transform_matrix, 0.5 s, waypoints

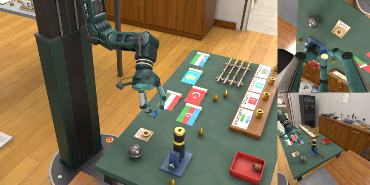R 483 -92 146, 38 -7 -92, -17 97 -15, 18, tips 0 -16 152, 17 10 152, -14 8 152. Camera 1041 -802 870, -54 61 -58, 75 66 -1
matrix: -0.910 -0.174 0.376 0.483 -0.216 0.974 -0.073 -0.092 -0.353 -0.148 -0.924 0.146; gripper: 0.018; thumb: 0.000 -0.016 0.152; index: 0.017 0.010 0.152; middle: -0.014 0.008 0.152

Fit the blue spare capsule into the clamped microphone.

matrix: -0.593 -0.472 0.653 0.523 -0.695 0.709 -0.119 -0.100 -0.407 -0.524 -0.748 0.218; gripper: 0.003; thumb: 0.000 0.001 0.144; index: -0.004 -0.003 0.139; middle: 0.004 -0.002 0.141
